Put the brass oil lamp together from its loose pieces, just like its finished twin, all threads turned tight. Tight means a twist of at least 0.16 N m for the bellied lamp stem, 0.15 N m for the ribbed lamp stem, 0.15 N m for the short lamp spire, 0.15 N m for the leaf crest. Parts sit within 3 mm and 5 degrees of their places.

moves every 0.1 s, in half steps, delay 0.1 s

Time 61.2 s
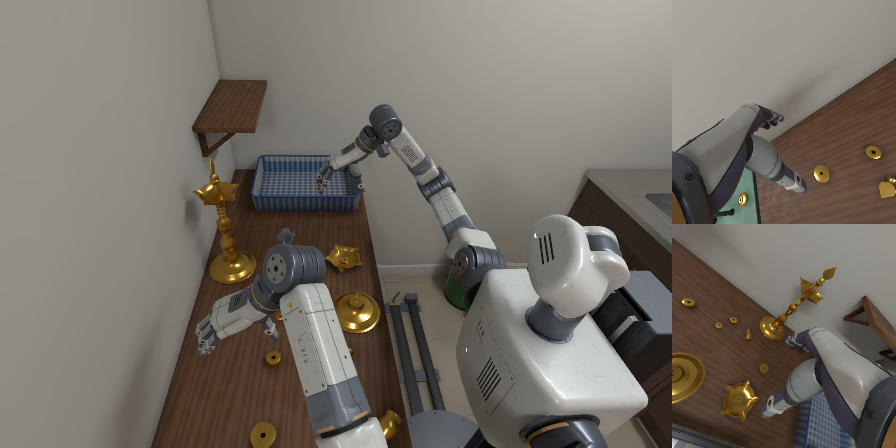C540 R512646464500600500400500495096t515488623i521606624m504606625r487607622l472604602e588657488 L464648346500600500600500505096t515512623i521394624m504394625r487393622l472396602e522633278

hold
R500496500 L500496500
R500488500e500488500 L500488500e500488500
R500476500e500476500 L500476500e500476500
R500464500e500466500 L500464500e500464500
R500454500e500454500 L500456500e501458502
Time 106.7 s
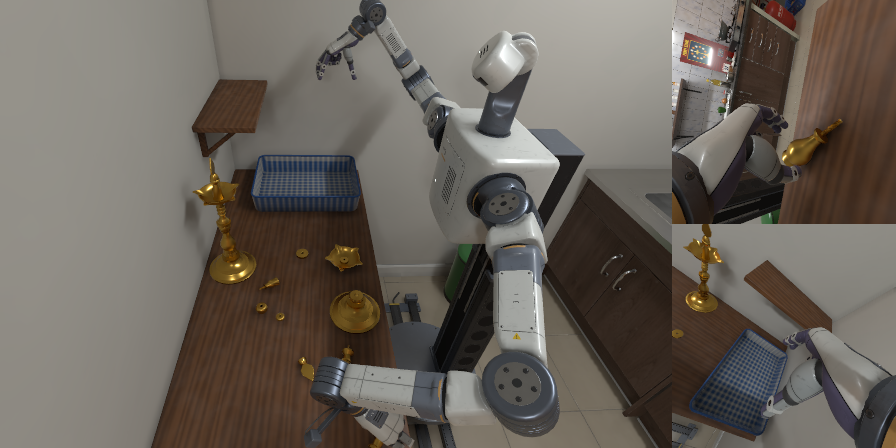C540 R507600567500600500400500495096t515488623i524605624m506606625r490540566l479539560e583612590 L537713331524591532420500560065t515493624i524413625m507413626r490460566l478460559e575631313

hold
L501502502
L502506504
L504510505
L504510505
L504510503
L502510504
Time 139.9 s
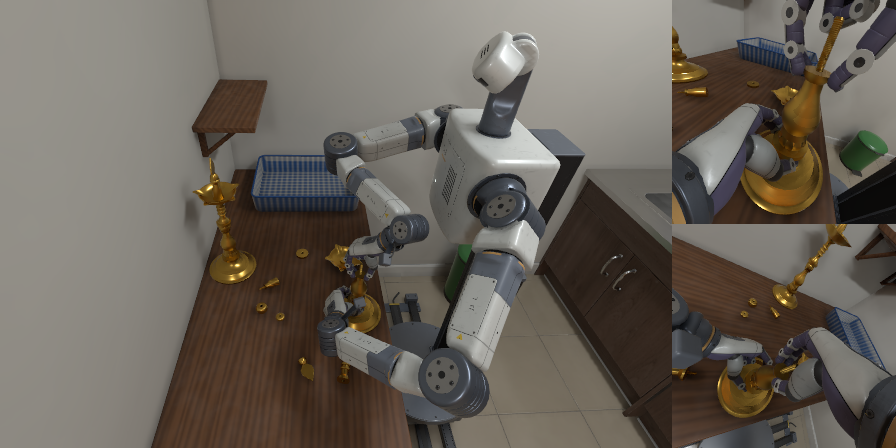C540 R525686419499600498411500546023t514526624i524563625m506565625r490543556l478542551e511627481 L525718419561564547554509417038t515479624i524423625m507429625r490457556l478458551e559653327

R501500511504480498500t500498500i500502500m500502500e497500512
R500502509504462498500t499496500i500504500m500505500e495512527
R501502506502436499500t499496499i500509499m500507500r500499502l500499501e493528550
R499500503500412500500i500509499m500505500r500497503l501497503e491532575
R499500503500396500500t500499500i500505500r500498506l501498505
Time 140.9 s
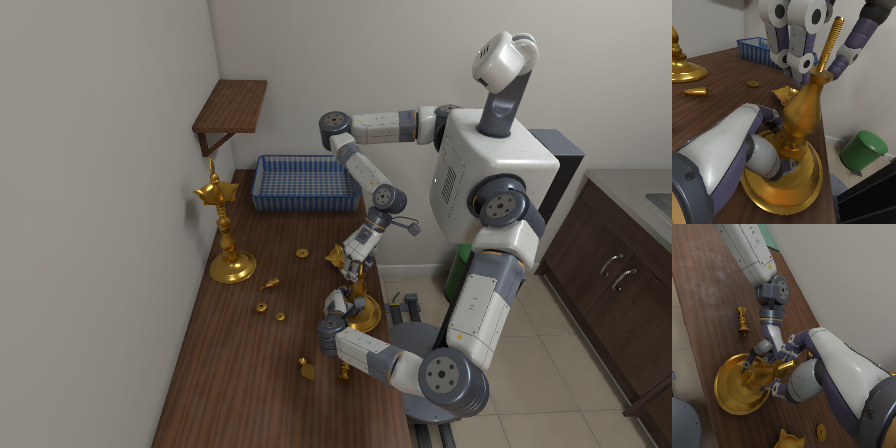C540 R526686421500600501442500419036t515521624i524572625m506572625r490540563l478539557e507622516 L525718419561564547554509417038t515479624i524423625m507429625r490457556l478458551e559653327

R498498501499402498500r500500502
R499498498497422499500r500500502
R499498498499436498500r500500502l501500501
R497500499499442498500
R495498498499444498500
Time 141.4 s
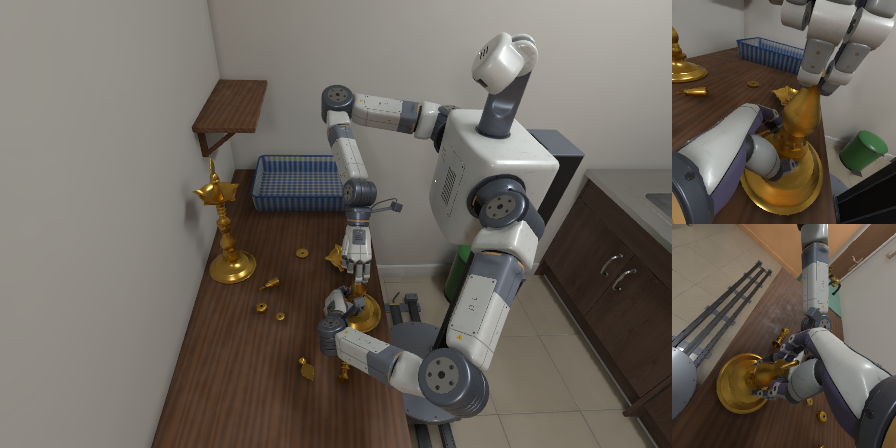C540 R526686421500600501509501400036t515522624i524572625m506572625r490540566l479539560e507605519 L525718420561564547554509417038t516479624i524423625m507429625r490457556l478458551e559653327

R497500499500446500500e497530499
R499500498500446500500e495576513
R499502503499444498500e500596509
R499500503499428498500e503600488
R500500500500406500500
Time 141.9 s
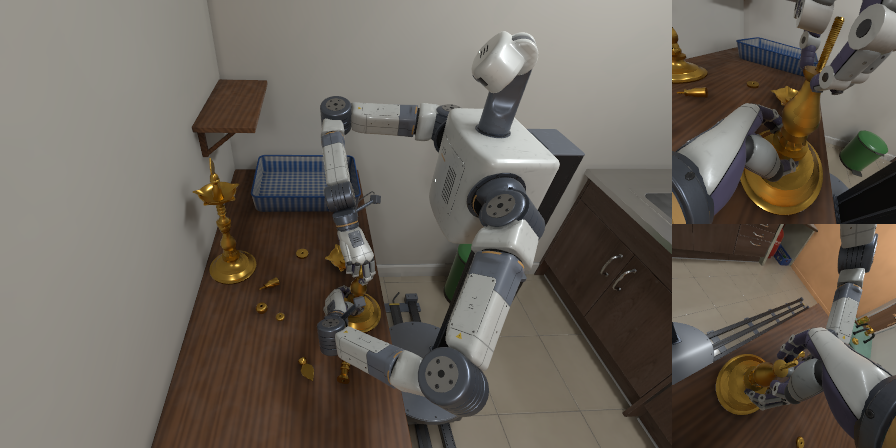C540 R525686421500600500558500418036t515522624i524572625m506572625r490540566l479539560e507622518 L525718420561564547554509417038t516479624i524423625m507429625r490457556l478458551e559653327

R499500498498394501500
R499500498498390501500e498516406
R500500500500388500500
R500500500501390502500
R499502498501388502500e515510400
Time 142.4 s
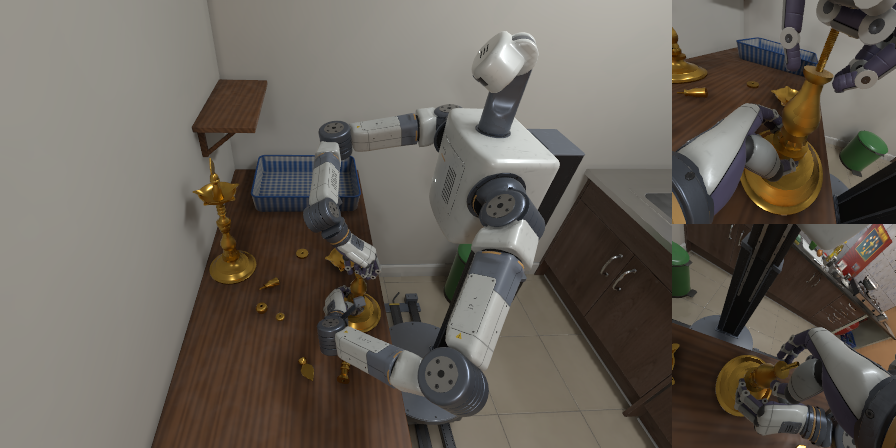C540 R526686421501600499600499501036t515522624i524572625m506572625r490540566l479539560e508628496 L525718420561564547554510417038t516479624i524423625m507429625r490457556l478458551e559653327

R499502498501390502500
R499500498501422502500
R498500501502464504500
hold
hold
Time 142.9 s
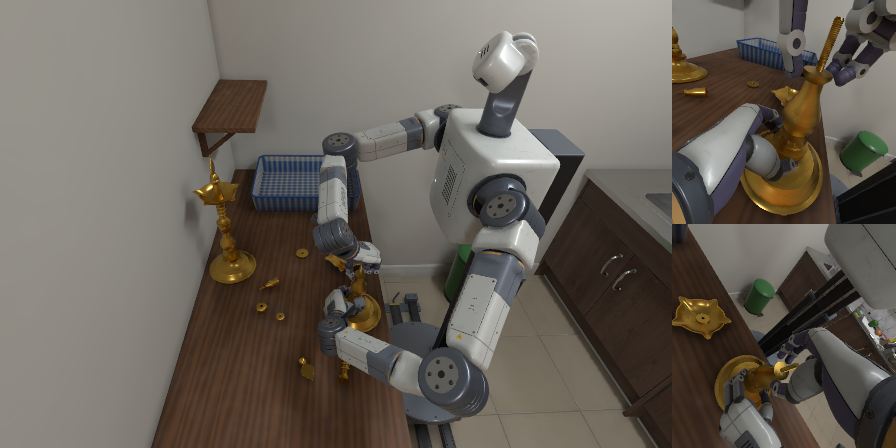C540 R526686421500600500584500554036t515522624i524572625m506572625r490540566l479539560e510629483 L525718420561564547554510417038t516479624i524423625m507429625r490457556l478458551e559653327

R499500498500502500500t500502500i500497500m500498500 Lm498517494
R499500498500506500500t500504500i500495500m500495500
R499500498500510500500t500504500i500495500
R498502501500514500500t500504500i500495500m500495500
R500502500500530500500t500504500i500495500m500495500
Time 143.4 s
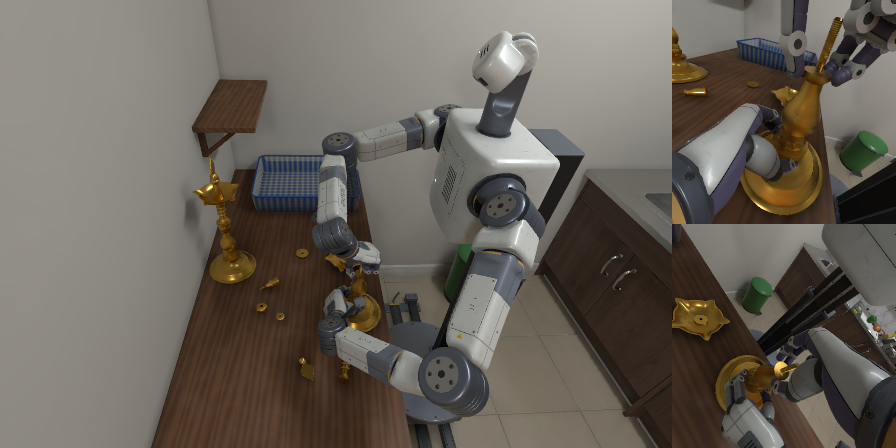C540 R525686421500600500587500549027t515526624i524567625m506567625r490540566l479539560e510629484 L525718420561564547554510417038t515479624i524423625m507429625r490457556l478458551e559653327

R500500500500550500500t500501500i500495500m501500500e492506539
R498500501500576500500i500499500m500499500
R498502501500596500500t501506499i499498499m500497499l500500499e489510585
R498502501500606500500t501510498i499496499m500493498r500500497l500500497
R497500499500608500500t501513497i499494498m500492497
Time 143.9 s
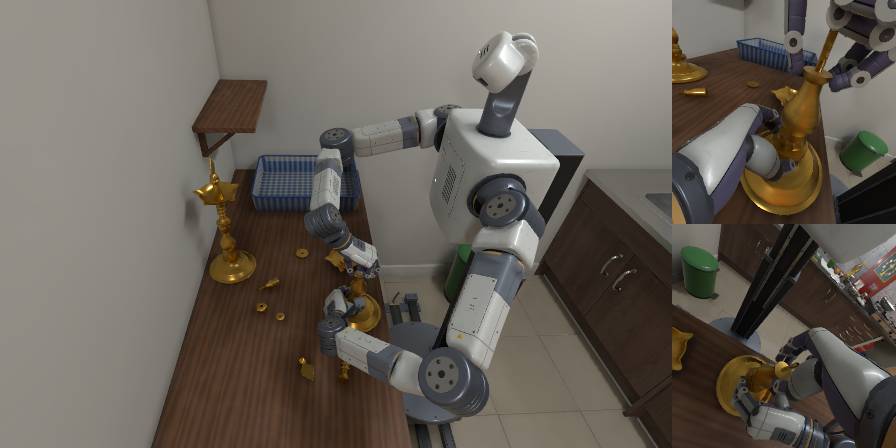C540 R526686421500600500598500481024t515528624i524564625m506567626r490540565l479539559e508632501 L525718420561564547554510417038t515479624i524423625m507429625r490457556l478458551e559653327

R497500499500608500500i499494498r500500497e501496597
R497500499498608501500t501510497m499491497r500500497l501501498
R496500500498598501500l501501498
R496498500498592501500r500500497l501501498e503466558
R496498500498584501500r500500497l500500498e503474540
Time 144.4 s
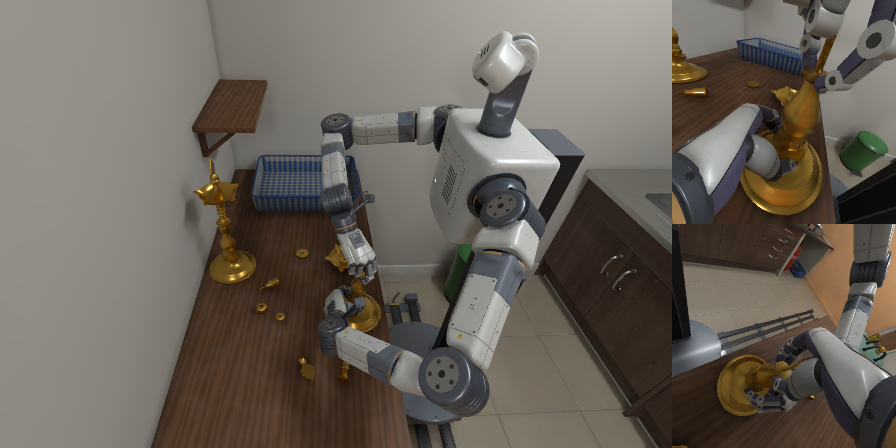C540 R526686421500600501545500411022t516529624i524565625m506567626r490540561l479540555e509628521 L525718420561564547554510417038t515479624i524423625m507429625r490457556l478458551e559653327

R496500500500580500500e505494529
R495500503500580500500r500501497l500500498
R495500503501582502500
R495500503502588504500
R495500503502596504500i498493498m500491496r499501499l500501499
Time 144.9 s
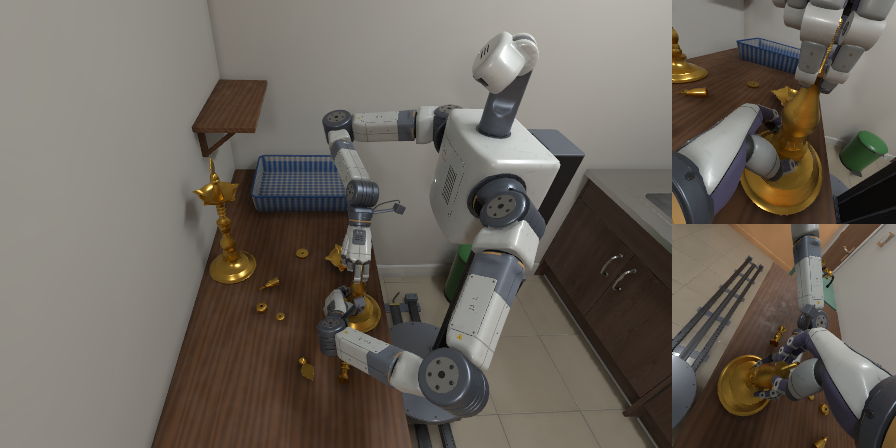C540 R526686420501600500474500403022t516529624i524565625m506568626r491541557l479540552e510632524 L525718420561564547554510417038t515479624i524423625m507429625r490457556l478458551e559653327

R493500503501604502500
R493500503501610502500
R493500503502612504500r500501499l500501499
R495500504504608503500e514546394
R495500504503596501500t498509498i499494499m500493498r500501499e509510401
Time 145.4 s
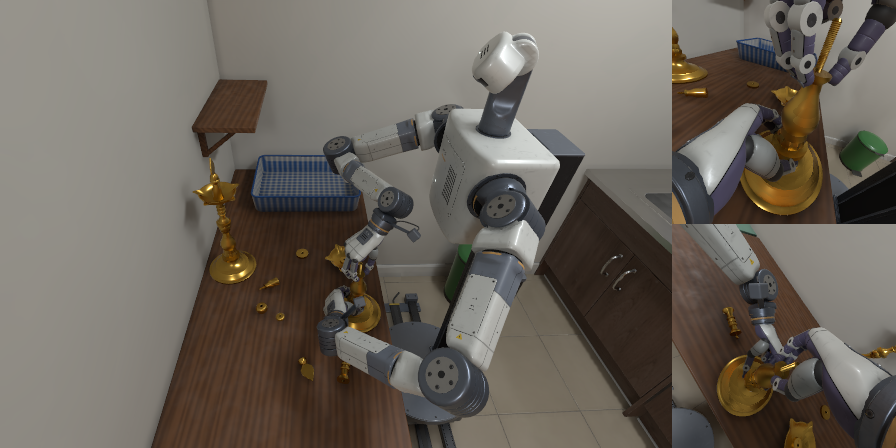C540 R526686420501600499406501465023t517528624i524565625m506566625r490542556l478542551e513647504 L525718420561564547554510416038t515479624i524423625m507429625r490457556l478458551e559653327

R495500504503590501500t498510498e496466407
R496500506504590500500e483410407
R497498508504594500500t498512497e485380403
R497498508505578502500e496404425
R499498507504542503500
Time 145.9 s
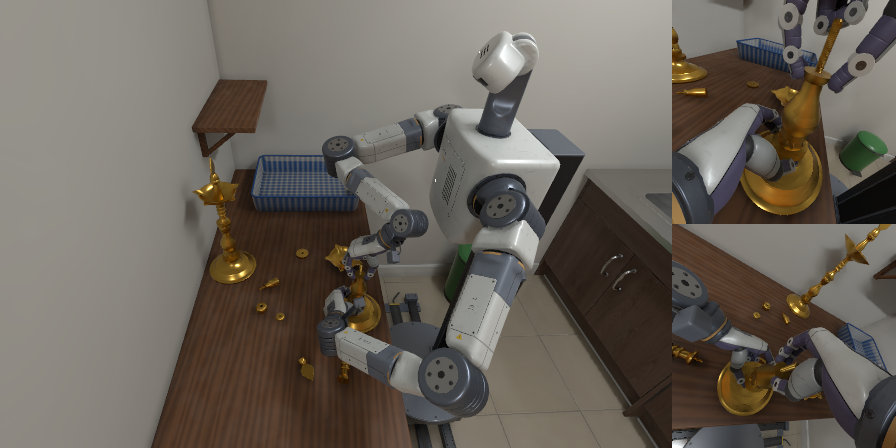C540 R526686419500600499409501541023t516527624i524563625m507566625r490543556l478542551e510628482 L525718419561564547554510416038t515479624i524423625m507429625r490457556l478458551e559653327

R499498507503512501500
hold
hold
R501500502500500500500
R500500500
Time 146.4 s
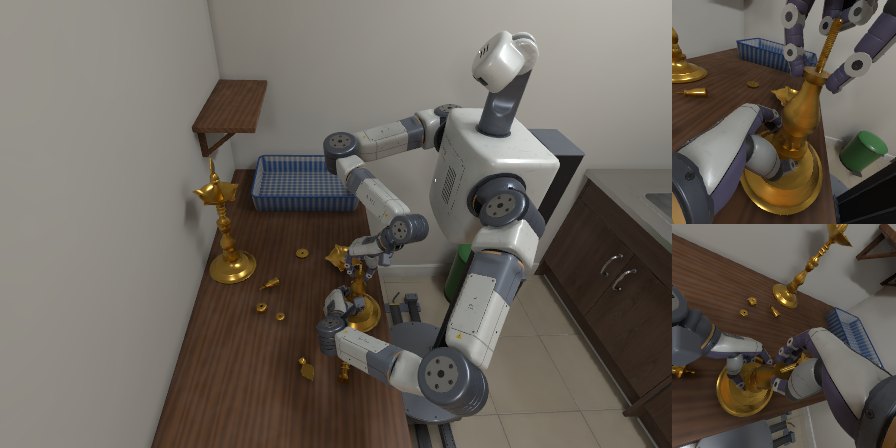C540 R525686420500600499411501546023t516527624i524563625m507566625r490543556l478542551e511627481 L525718420561564547554510417038t515479624i524423625m507429625r490457556l478458551e559653327

hold
hold
R500500500500500500500
hold
hold
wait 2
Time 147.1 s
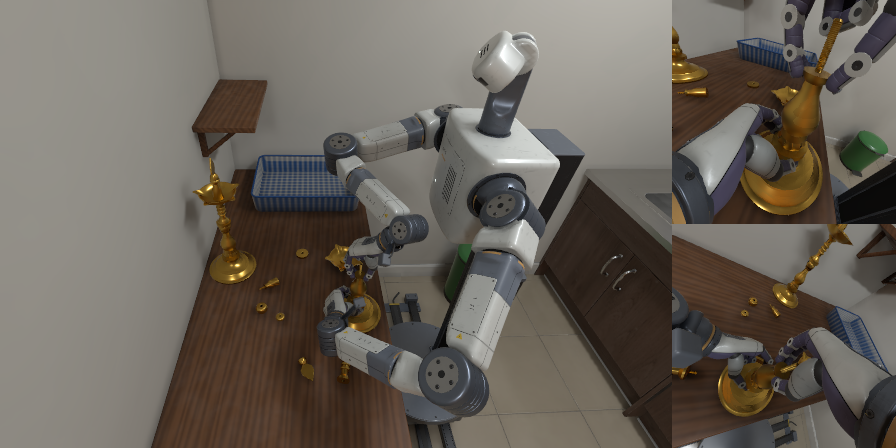C540 R525686419500600498412501547023t515527624i524563625m507566625r490543556l478542551e511628481 L525718419561564547554510417039t515479624i524423625m507429625r490457556l478458551e559653327

R500500500500500500500
hold
hold
hold
R499500507502496499500t500507498i500497499m500496498
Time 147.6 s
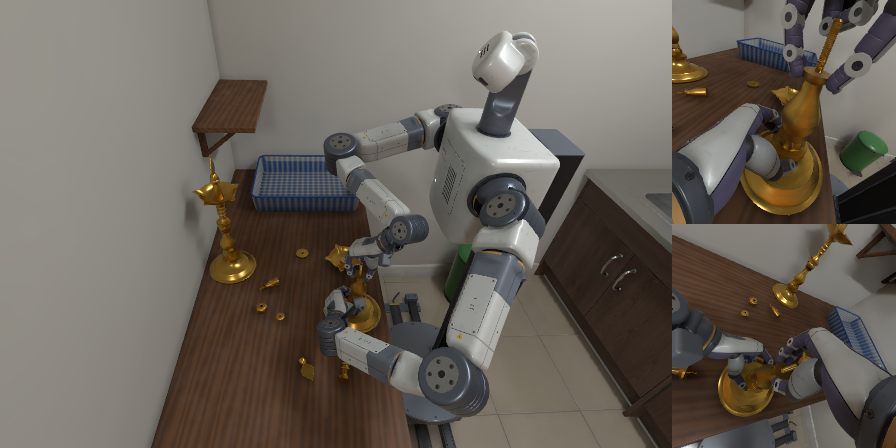C540 R525686419500600498412501547023t515527624i524563625m507566625r490543556l478542551e511628481 L525718419561564547554510417039t515479624i524423625m507429625r490457556l478458551e559653327

R501498511504488500500t500501500i500499500m500499500
R500498509504470500500t500498500i500502500m500502500e494500520
R499500507503450501500t498497500i499504500m500505500e492516539
R499500507500424500500t498496500i500508500m500507500r500499501l500499501e492538568
R500500504500402500500t499496500i500507500m500504500r500499502l500500503e486518588
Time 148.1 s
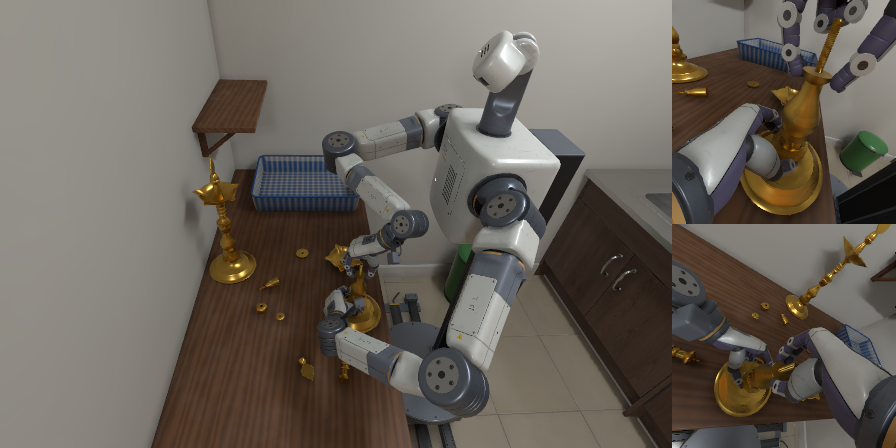C540 R526686420500600500401500514031t515523625i524568625m507570625r490543556l478542551e509631488 L525718419561564547554510417039t515479624i524423625m507429625r490457556l478458551e559653327

R499500503500392500500t500498500r500500505l500499503e485492600
R498500501498390501500i500501500r500499504l501498506
R500500500497390499500t500501500r500499507l501498503
R500498500497390499500l500500503
R500500500499390498500r500499504l500500502e501436577
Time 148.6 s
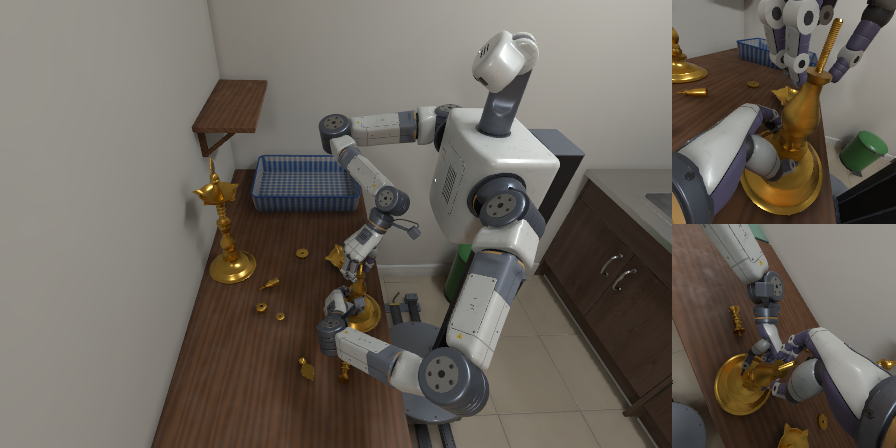C540 R526686421500600501434501425036t515521625i524572626m507572625r490541564l478540557e507624514 L525718420561564547554510417039t515479624i524423625m507429625r490457556l478458551e559653327

R498500501499394498500r500500502
R498498501497412499500
R497496499497430499500r500500501l501500501
R497498499497440499500
R497498499497442499500
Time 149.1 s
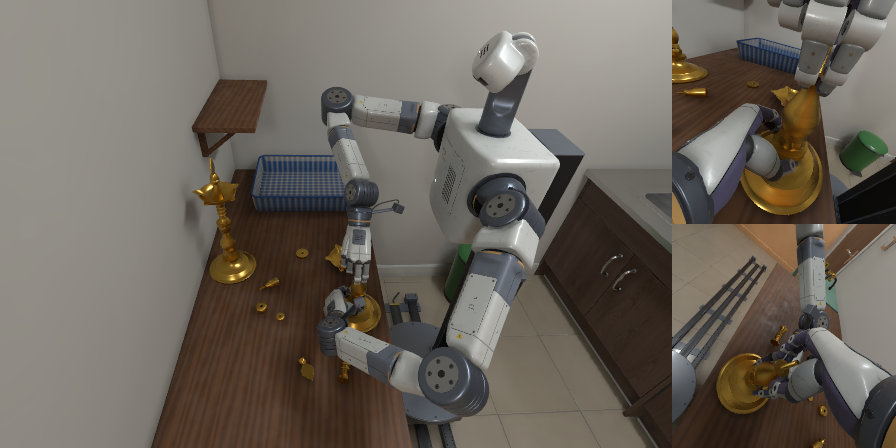C540 R526686421500600501503501400035t515522625i524572626m507572625r490540566l479540559e507607519 L525718420561564547554510417039t515479624i524423625m507429625r490457556l478458551e559653327

R496500500500444500500l500499501e499494489
R497500499500446500500e497556508
R500500500499446498500e498590510
R501500502499438498500e502602499
R500500500500418500500
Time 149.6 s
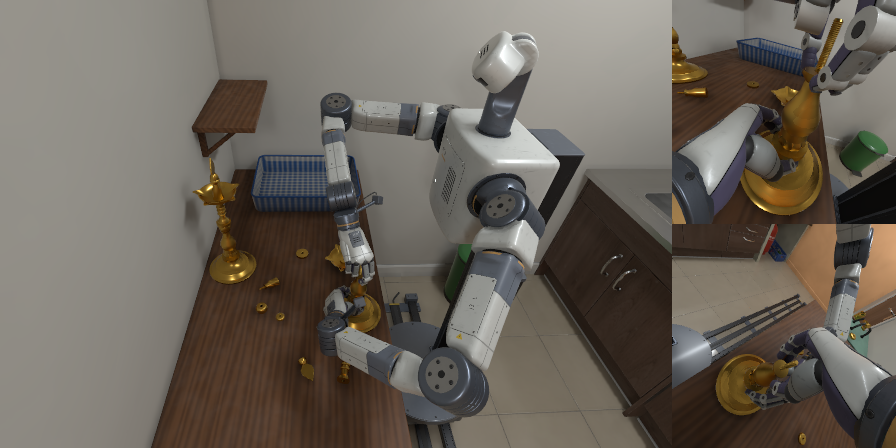C540 R525686421500600500546500411035t515522625i524572626m507572625r490540566l479539560e507614519 L525718420561564547554510417039t515479624i524423625m507429625r490457556l478458551e559653327

R500502500500400500500
R499500498498390501500
R499500498498388501500
R500500500501390502500
R500502500501390502500
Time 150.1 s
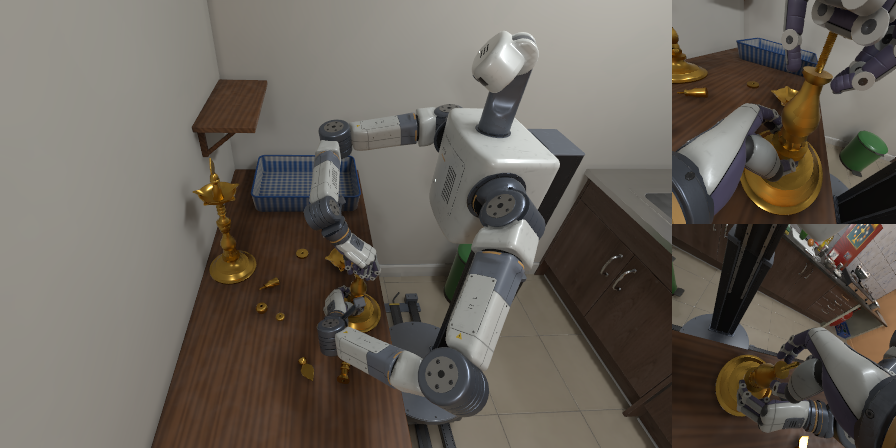C540 R526686421500600499600499492035t515522625i524572626m507572625r490540566l479539560e507629499 L525718420561564547554510417039t515479624i524423625m507429625r490457556l478458551e559653327

R497500499501390502500
R497500499501402502500
R498500501501440502500
hold
hold
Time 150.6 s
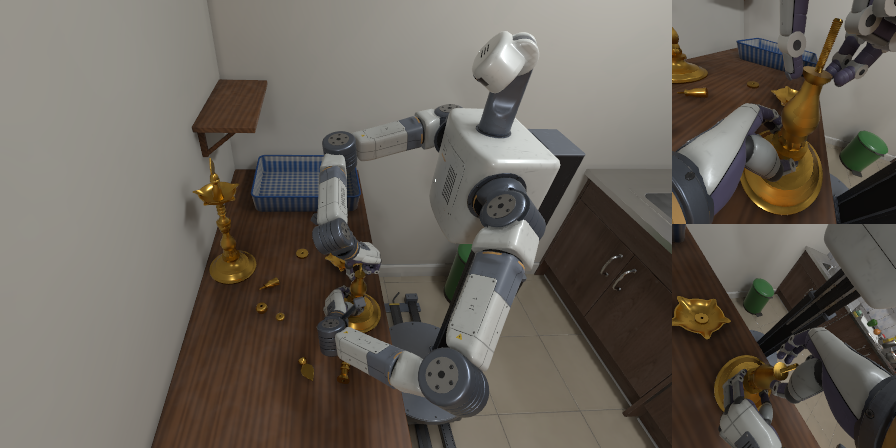C540 R526686420501600499584499554035t515522625i524572626m507572625r490540566l479539560e510628483 L525718420561564547554510417039t515479624i524423625m507429625r490457556l478458551e559653327

hold
hold
R499500498501502502500t500503500i500497500m500498500
R500500500501504502500t500506500i500494500m500495500
R500500500500510500500
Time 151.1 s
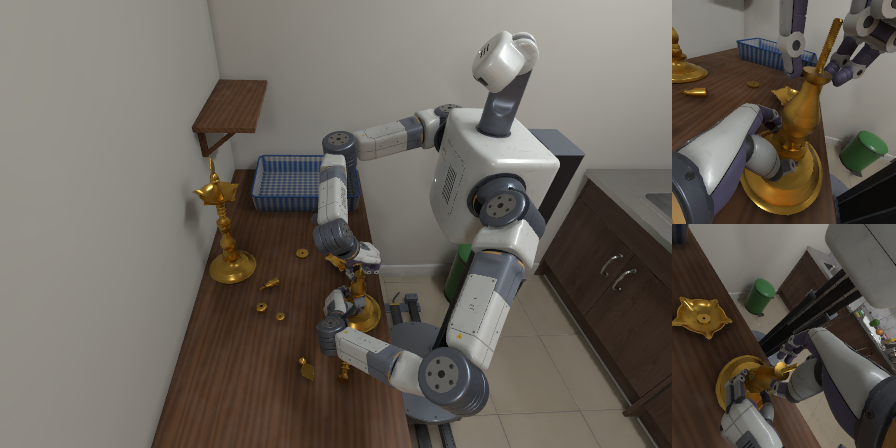C540 R525686420500600500585500553033t515523625i524570626m507571625r490540566l479539560e510627483 L525718420561564547554510417039t515479624i524423625m507429625r490457556l478458551e559653327

R500500500500516500500t500505500i500494500m500495500
R500500500500530500500t500500499i500494500m500495500
R501502502500548500500i500494500m500499500
R499502503500574500500t500504499i499498499m500498499
R498502501500596500500t501510498i499498499m499496498r500500498l500501498e490512587
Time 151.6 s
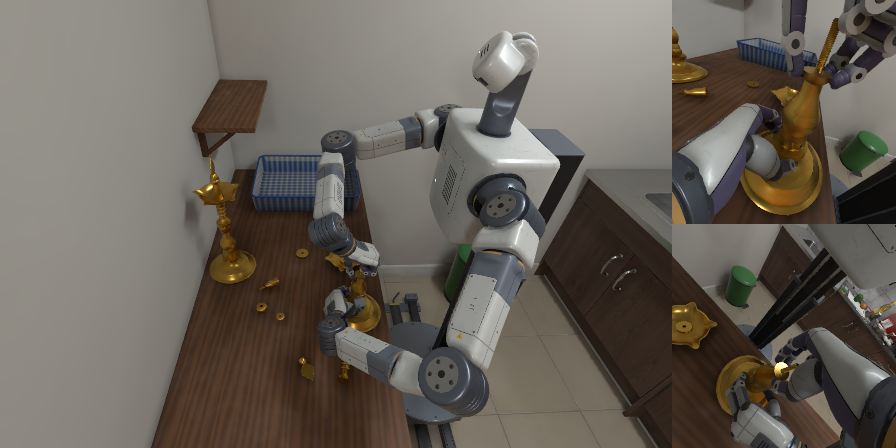C540 R526686421499600500598500520025t515525624i525562626m507567626r490540566l479539560e509630491 L525718420561564547554510417039t515479624i524423625m507429625r490457556l478458551e559653327

R497502499497608499500t501515497i498497498m499493497r500500497l501500497
R496500497498608501500t502514497i499495498m499491497
R496500497500610500500t501512497i499493498r500500497l501501497e501496597
R496500497500608500500r500500497l501500497
R496500497498600501500
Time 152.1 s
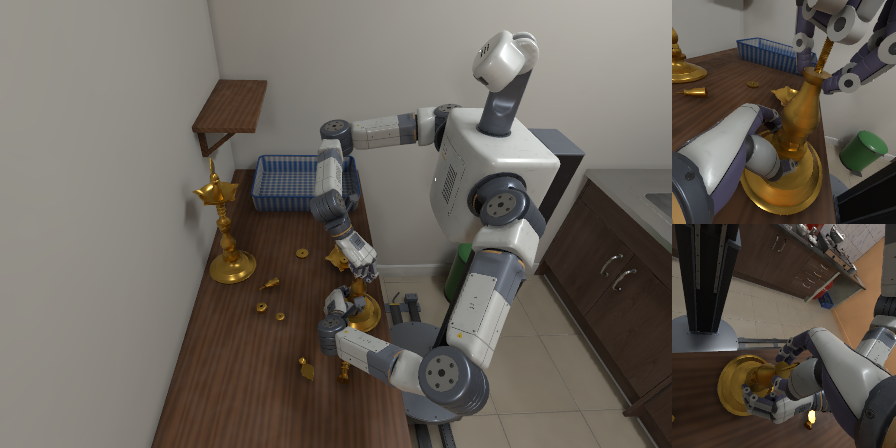C540 R526686421500600501572501430022t516529624i525564625m506568626r490540562l479540556e508630515 L525718420561564547554510417039t515479624i524423625m507429625r490457556l478458551e559653328

R495500498498590501500i498493498r500500497l500500498e503470558
R495500498498574501500
R495498498498552501500r500500497l500500498e503492521
R493498499498534501500
R494500501499526503500r500501498l500501498
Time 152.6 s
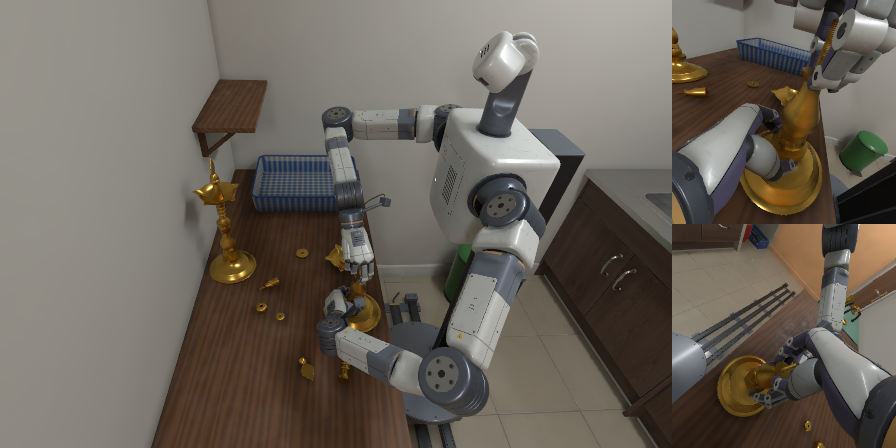C540 R526686420501600500522500402022t516529624i524563625m506568626r491540558l479539553e509627524 L525718420561564547554510416039t515479624i524423625m507428625r490457556l478458551e559653327

R494500501501526502500
R494500501501528502500
R492500502501526502500t500511497r499501499l500501499
R493500503501526502500
R493500503501526502500
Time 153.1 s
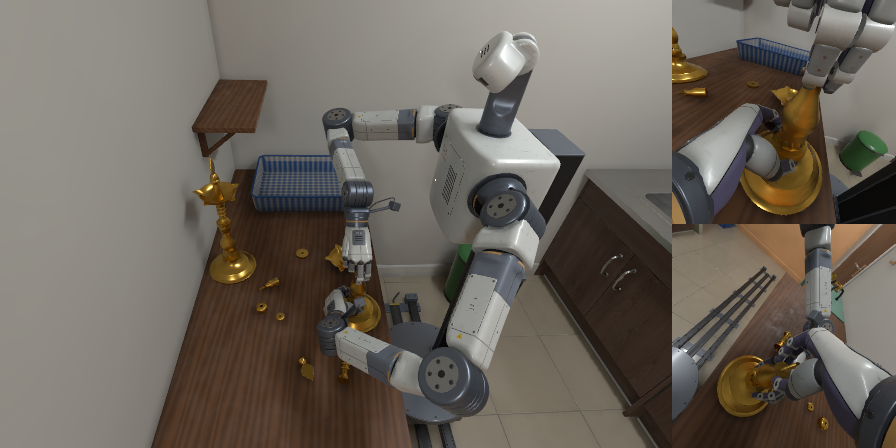C540 R526686420501600500498500400022t516529624i524564625m506568626r490541557l478541551e510629525 L525718420561564547554510416039t515479624i524423625m507428625r490457556l478458551e559653327

R492500502501528502500r500502499
R493500503501530502500
R493500503501532502500e502512495
R493500503501532502500e501510493
R493500503502532504500
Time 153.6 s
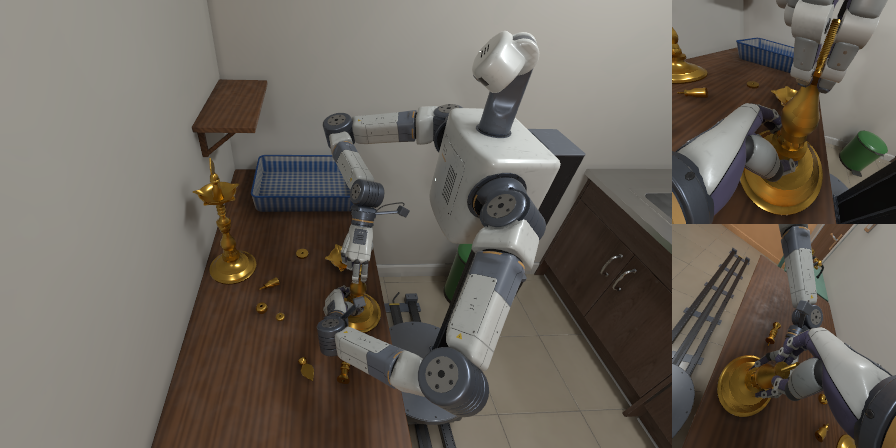C540 R526686420501600499472499404022t516529624i524564625m506568626r490543556l478541551e510632525 L525718420561564547554510416039t515479624i524423625m507428625r490457556l478458551e559653328

R493500503502534504500
R493500503503540501500
R493502503503566501500
R493502503503592501500
R493502503503608501500e508550408
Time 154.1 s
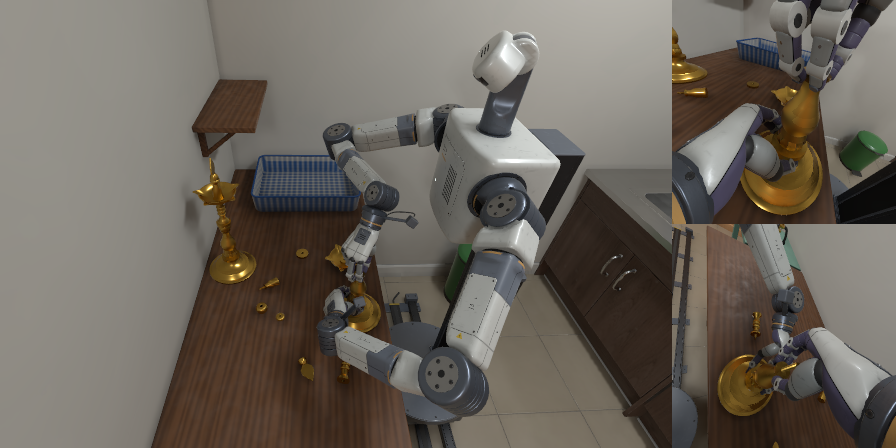C540 R526686420501600499429500429022t516529624i524564625m506568626r490543556l478541551e511641516 L525718420561564547554510416039t515479624i524423625m507428625r490457556l478458551e559653328

R494502505504608503500e512544399
R494500505504600503500t499511497m500491496e509520401
R494502507504592503500e499486410
R496502506504590500500e483424408
R496500506504592500500e483386407
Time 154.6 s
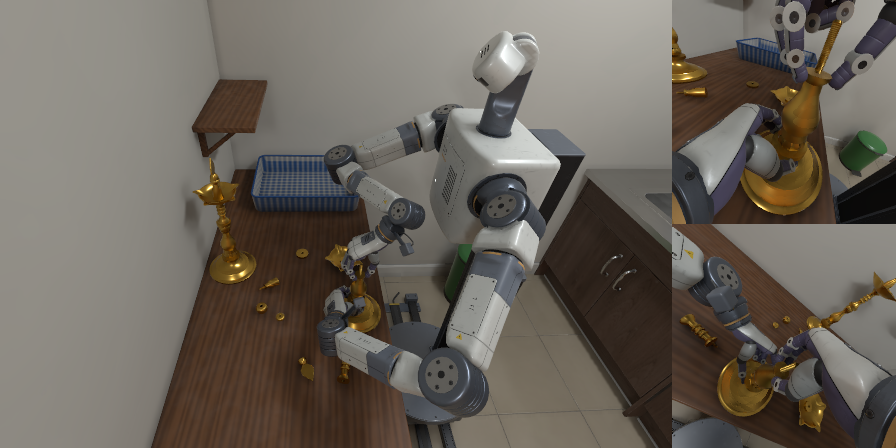C540 R526686420501600498400501501022t515527624i525564625m506566625r490543556l478541551e513645496 L525718420561564547554510416039t515479624i524423625m507428625r490457556l478458551e559653328

R497500508505582502500t500513497m500494498e493396419
R497498508505552502500
Re501482484
hold
Rt503514497
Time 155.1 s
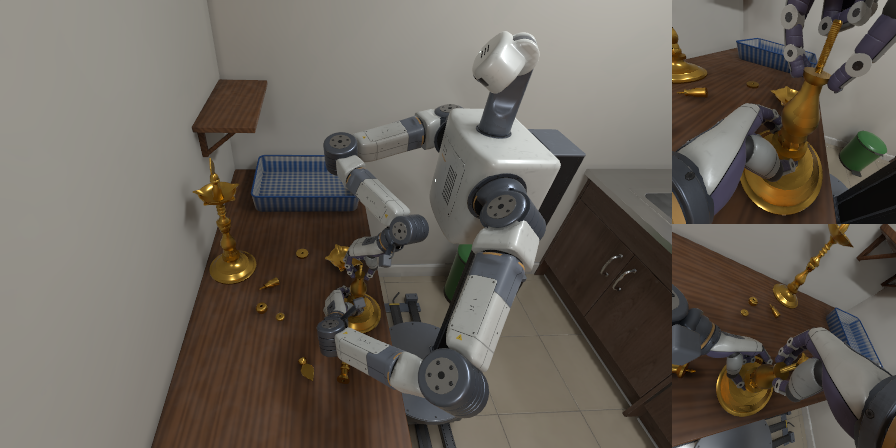C540 R526686420500600499411501546023t513527624i524563625m507566625r490543556l478541551e511627481 L525718419561564547554510416039t515479624i524423625m507428625r490457556l478458551e559653328

R501500502500500500500
R500500500
hold
hold
R498500501500500500500
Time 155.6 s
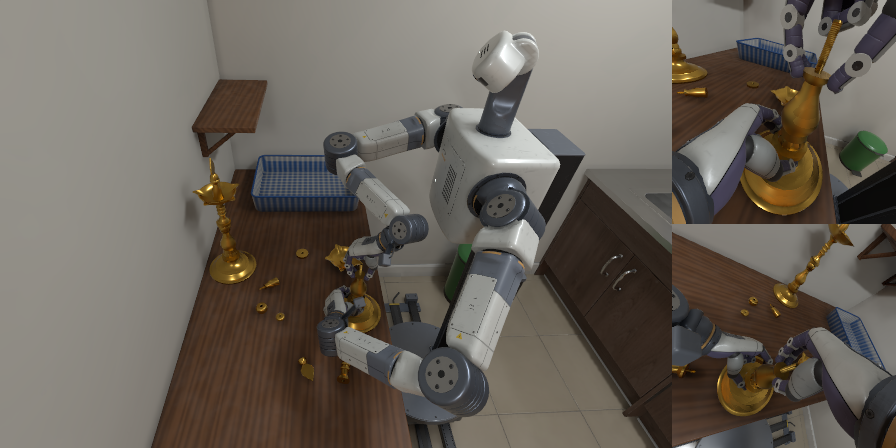C540 R526686419500600498411501546023t513527624i524563625m507566625r490543556l478541551e511627481 L525718419561564547554510416039t515479624i524423625m507428625r490457556l478458551e559653327

hold
R499500503t504514497
hold
R498500501500500500500
hold
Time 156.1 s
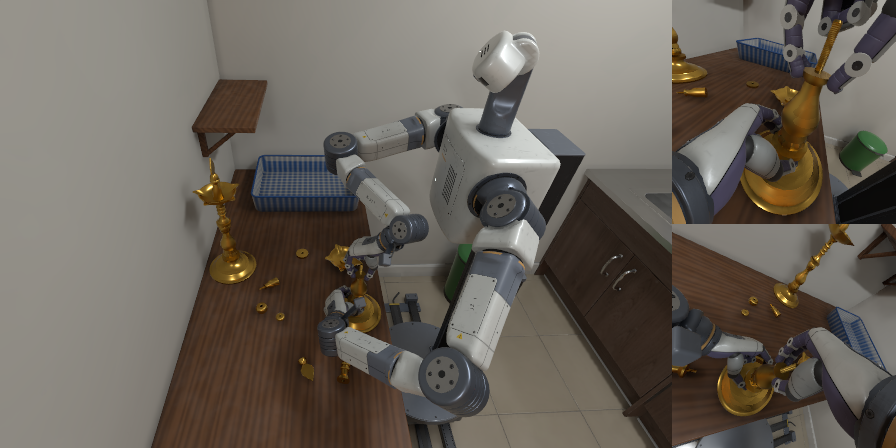C540 R526686419501600498411502546023t514527625i524563625m507566625r490543556l478541551e511627481 L525718420561564547554510416039t515479624i524423625m507428625r490457556l478458551e559653327

hold
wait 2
R497500504503496501500t502507499i499497499m500497499
R496500506505490502500t500499500i500501500m500501500e498502505
R496500506503474501500t500498500i500503500m500503500e496510520
R498500505502452499500t499497499i500505500m500505500e494520538
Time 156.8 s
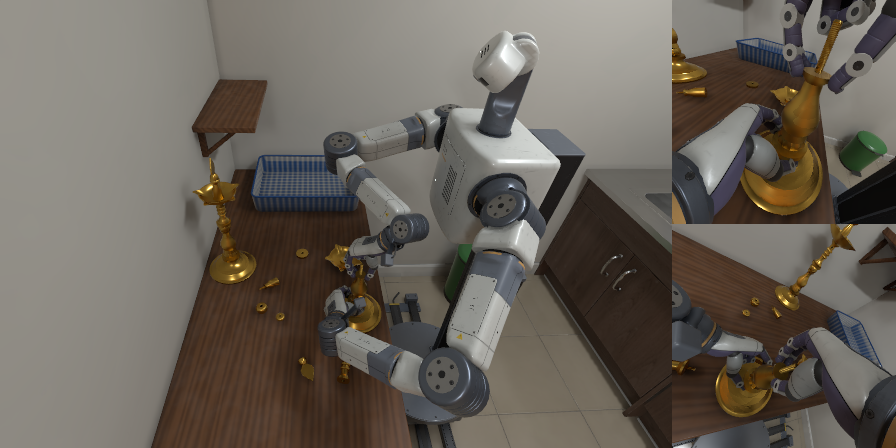C540 R526686420500600500408500538027t515524625i524564625m507566625r490543556l478541551e510628482 L525718420561564547554510416039t515479624i524423625m507428625r490457556l478458551e559653327

R498502505500424500500t500496499i500508500m500505500r500498502l500499501e491532566
R499502503498404501500i500506500r500499504l500499503e489520585
R498500501498392501500t500499500m500502501r500497504l501498507
R498498501500390500500r500499506
R498500501500388500500t501501500r500499503l500500503e490440600
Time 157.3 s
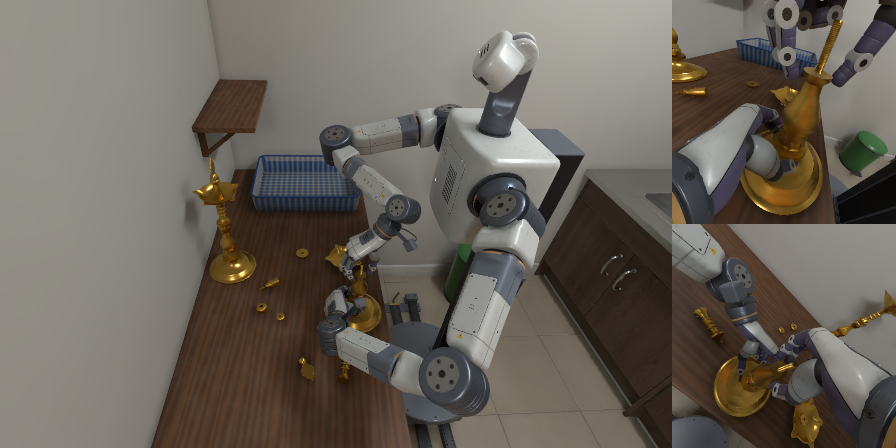C540 R526686421500600501410500457037t514520624i524572625m507572625r490540561l479539556e507628504 L525718420561564547554510417039t515479624i524423625m507429625r490457556l478458551e559653327

R500500500497390499500r500500502l500500502
R500500500497388499500r500500502l500500502
R498500501499392498500t500501500e503426554 Le496498502
R497498499499412498500r500500502
R497496499497434499500r500500502
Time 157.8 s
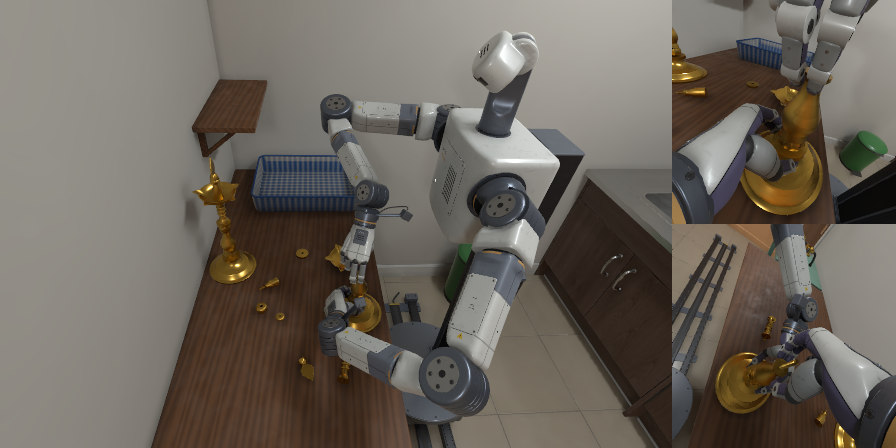C540 R526686421499600501481501402035t515522624i524572625m507572626r490540564l478539559e507611519 L525718420561564547554510417039t515479624i524423625m507429625r490457556l478458551e559653327

R499500498497444499500
R496500500499448498500
R495498498499448498500e500486487
R496498497500450500500e496548511
R500500500500448500500e495590518
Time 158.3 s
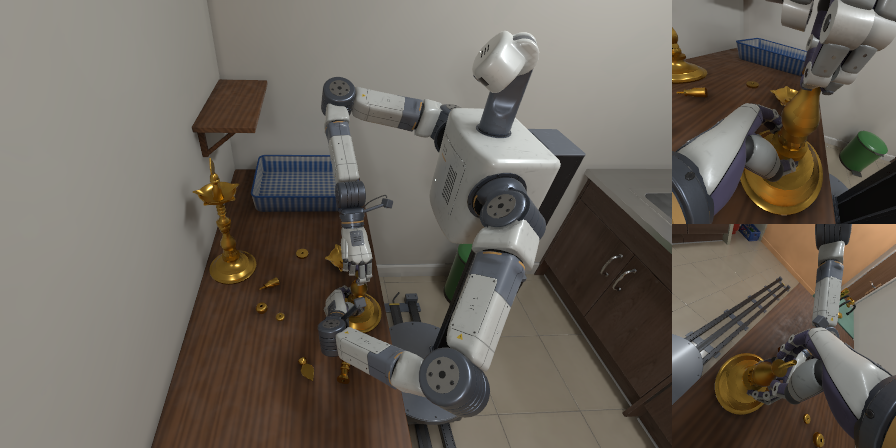C540 R525686420500600500528501404035t515522624i524572625m507572626r490540566l478539559e507605517 L525718420561564547554510417039t515479624i524423625m507428625r490457556l478458551e559653327

R499502503500448500500e499594512
R499502503499434498500e503602492
R500502500500410500500 Lm498516495
R500500500500394500500
R499500498500388500500
